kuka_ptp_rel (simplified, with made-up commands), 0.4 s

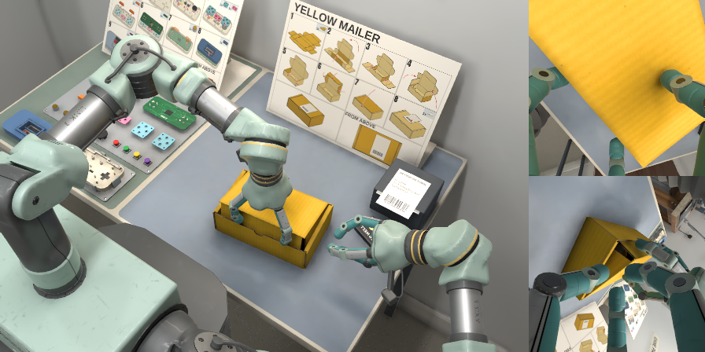R joints 53 62 -46 100 -82 95 84, 433 -223 118, -12 83 -55, -8 54 84, 19, tips 0 -18 147, 16 9 146, -15 9 146. L joints 102 4 -97 102 -113 99 73, 418 -65 94, 5 0 -100, 99 11 5, 100, tips 0 56 147, 52 -27 147, -52 -30 146. Torso joints 291. Base. Camera -108 -425 1015, 52 36 -78, 57 -82 0

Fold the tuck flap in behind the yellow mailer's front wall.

R: GRIP(19.8)
L: PTP_REL {A1 0.52, A2 -0.15, A3 0.55, A4 0.89, A5 0.30, A6 0.45, A7 0.84}
L: GRIP(102.7)
L: SET_thumb({thumb_x 0.0, thumb_y 4.3, thumb_z -1.4})
L: SET_index({index_x -0.3, index_y -3.3, index_z -0.1})
